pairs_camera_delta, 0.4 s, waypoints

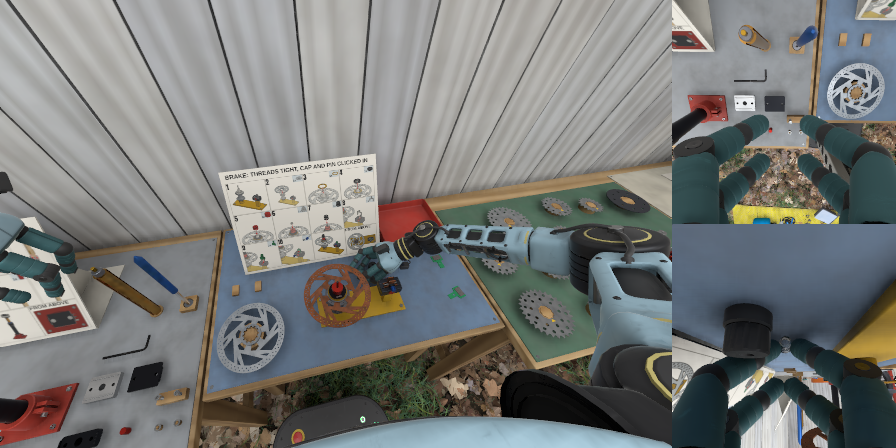R 63 134 690, -79 45 42, 9 75 -65, 6, tips 18 -10 131, 19 13 132, -19 7 131, -19 -7 131. L -410 79 332, 0 66 75, 98 -16 14, 24, tips 19 20 131, 19 -20 131, -19 -20 131, -19 20 131. Base. Camera 1401, 0 -66 -75

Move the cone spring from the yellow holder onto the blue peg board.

R: position x=+1 y=-13 z=-15 rotation rx=+0.1 ry=+0.2 rz=-0.2 grip=-6 thumb thumb_x=+0 thumb_y=+2 thumb_z=-1 index index_x=+0 index_y=-4 index_z=-1 middle middle_x=+0 middle_y=+0 middle_z=+0 ring ring_x=+0 ring_y=+0 ring_z=+0 | L: position x=+0 y=+0 z=+0 grip=+1 thumb thumb_x=+0 thumb_y=+0 thumb_z=+0 index index_x=+0 index_y=+0 index_z=+0 middle middle_x=+0 middle_y=+0 middle_z=+0 ring ring_x=+0 ring_y=+0 ring_z=+0 | base forward=+0 left=+0 turn_left=+0.0
